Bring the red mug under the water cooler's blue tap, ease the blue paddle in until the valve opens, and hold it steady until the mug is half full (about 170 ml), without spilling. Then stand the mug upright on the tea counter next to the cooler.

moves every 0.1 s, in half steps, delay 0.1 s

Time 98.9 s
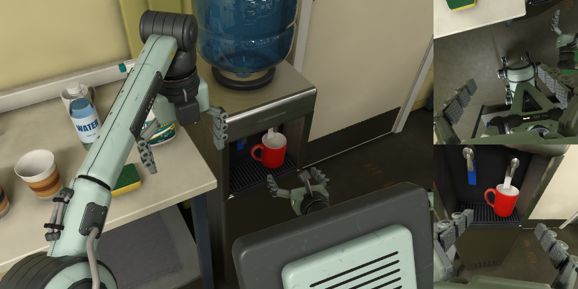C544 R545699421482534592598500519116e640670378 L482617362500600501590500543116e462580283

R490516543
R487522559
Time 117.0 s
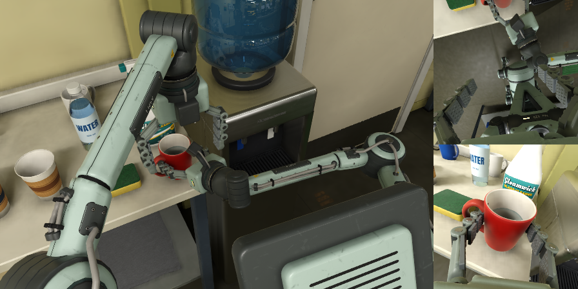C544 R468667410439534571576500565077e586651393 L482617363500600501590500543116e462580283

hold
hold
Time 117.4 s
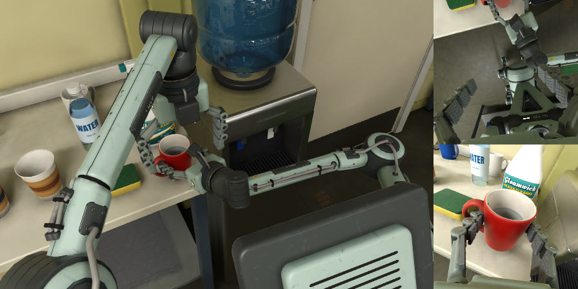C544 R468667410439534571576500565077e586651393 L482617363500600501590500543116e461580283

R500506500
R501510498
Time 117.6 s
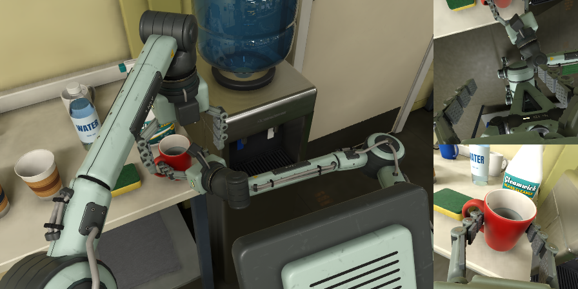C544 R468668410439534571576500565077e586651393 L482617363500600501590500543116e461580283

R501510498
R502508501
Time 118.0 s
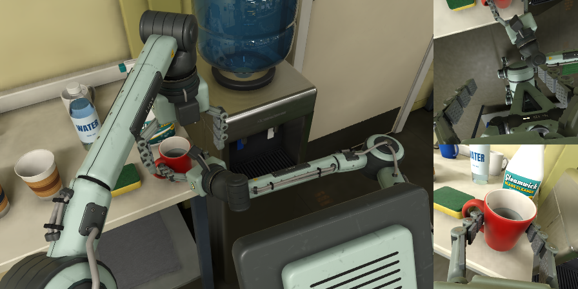C544 R468669410439534571576500565077e586652393 L482617362500600501590500543116e461580283

hold
hold
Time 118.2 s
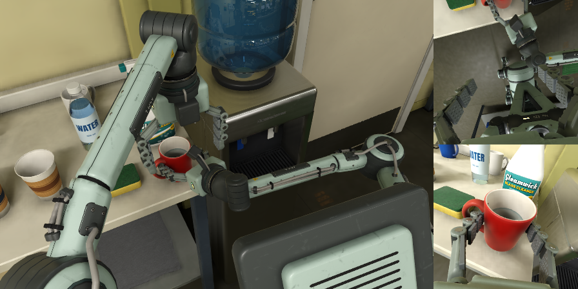C544 R468669410439534571576500565077e586652393 L482617363500600501590500543116e461580283

hold
hold
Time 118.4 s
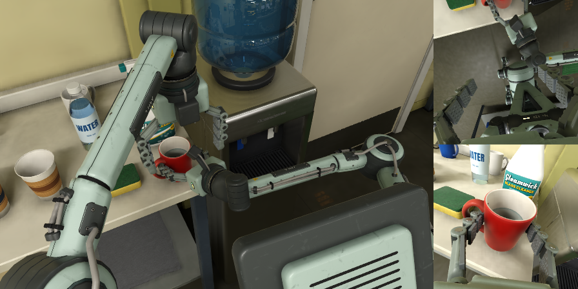C544 R468669410439534571576500565077e586652393 L482617362500600501590500543116e461580283

hold
R502500501500500500517
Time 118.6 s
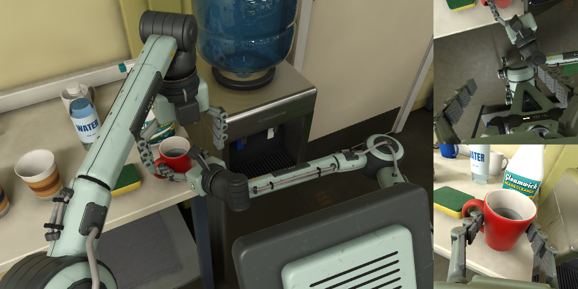C544 R468669410439534571576500565077e586652393 L482617363500600501590500543116e461580283

hold
hold
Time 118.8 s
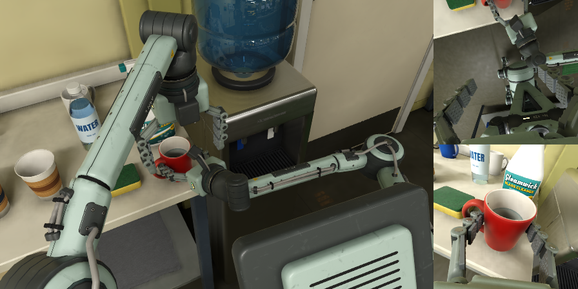C544 R468669410439534571576500565077e586652393 L482617362500600501590500543116e461580283

hold
hold
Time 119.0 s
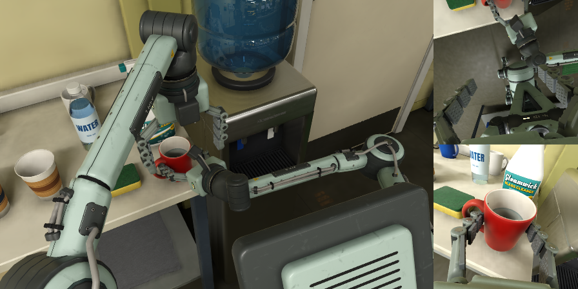C544 R468669410439534571576500565079e586652393 L482617362500600501590500543116e461580283

hold
hold
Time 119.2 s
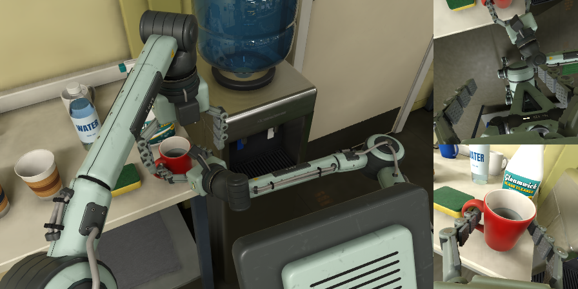C544 R468669410439534571576500565094e586652393 L482617362500600501590500543116e461580283

hold
R501500498
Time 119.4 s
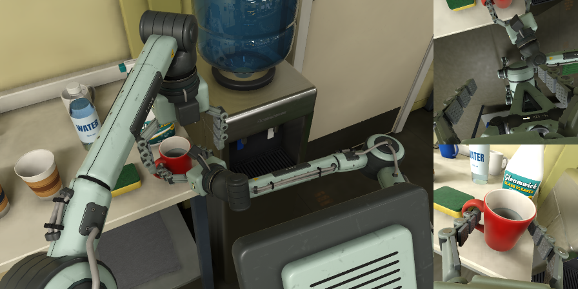C544 R468669410439534571576500565094e586652393 L482617362500600501590500543116e461580283

R505498493
R512492485
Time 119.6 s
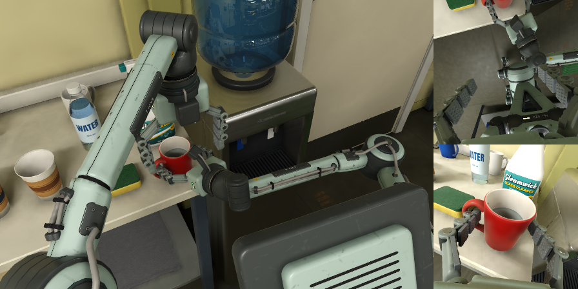C544 R468669410439534571576500565094e586652393 L482617362500600501590500543116e461580283

R522488476
R530484466
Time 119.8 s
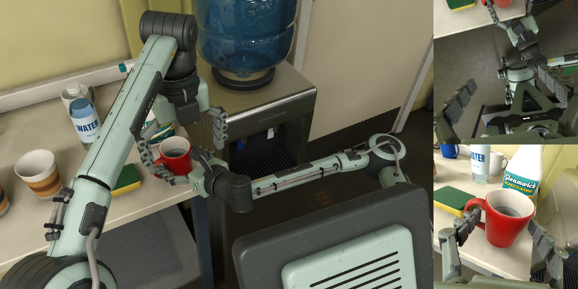C544 R470668408439534571576500565094e587652393 L482617362500600501590500543116e461580283

R539478457
R545476448
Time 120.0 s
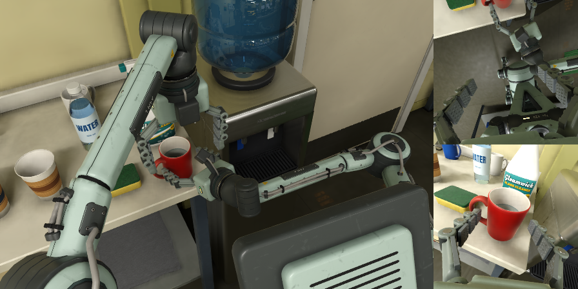C544 R474666404439534571576500565094e589651393 L482617362500600501590500543116e461580283

R545474446
R541476451498500499500
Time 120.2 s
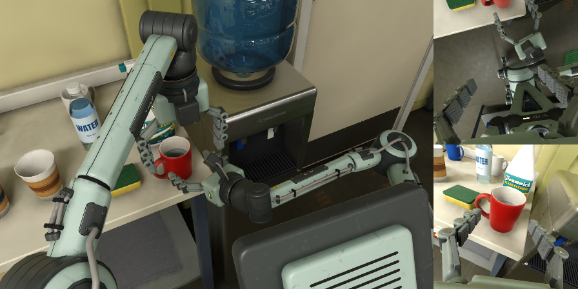C544 R479663398438534571576500565094e592649393 L482617362500600501590500543116e461580283

R534480461
R526486471
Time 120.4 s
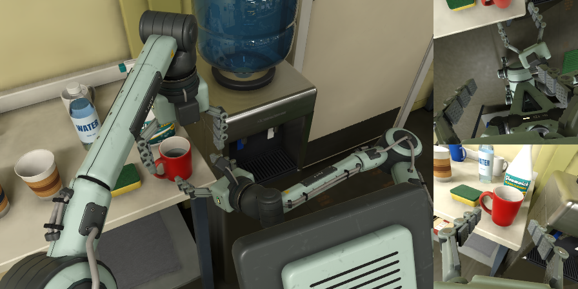C544 R483661392438534571575500566094e594647392 L482617362500600501590500543116e461580283

R516492480
R508496490
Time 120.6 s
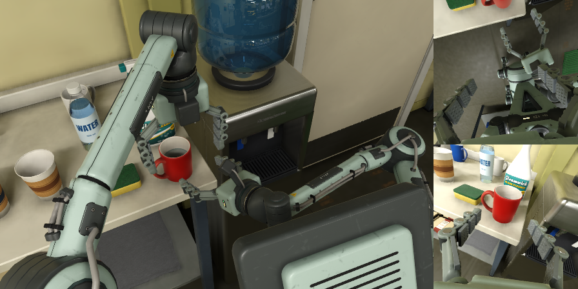C544 R486659390438535571576500566094e595646392 L482617362500600501590500543116e461580283

R503498497
hold
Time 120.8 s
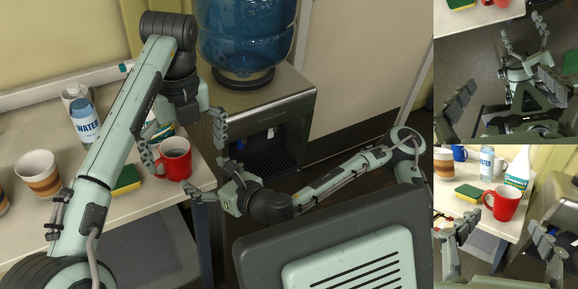C544 R486659389438535571576500566094e595645392 L482617362500600501590500543116e461580283

hold
hold
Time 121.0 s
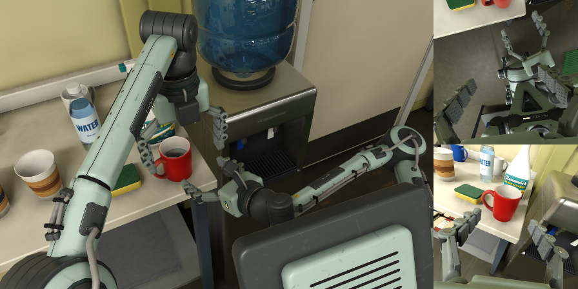C544 R486659389439535571576500565094e595645392 L482617362500600501590500543116e461580283

hold
hold
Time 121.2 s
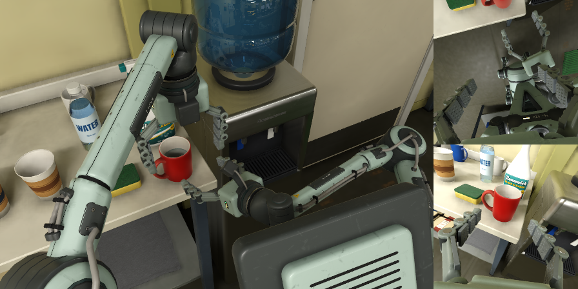C544 R486659389439535571576500565094e595645392 L482617362500600501590500543116e461580283

hold
hold
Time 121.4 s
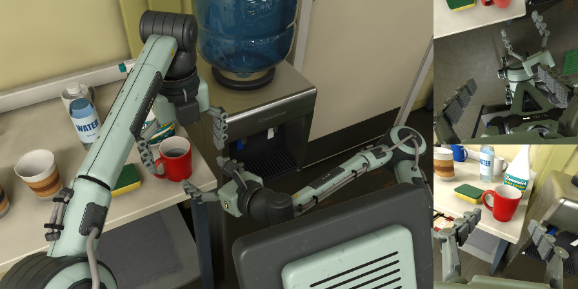C544 R486659389439535571576500565094e595645392 L482617362500600501590500543116e461580283

hold
hold
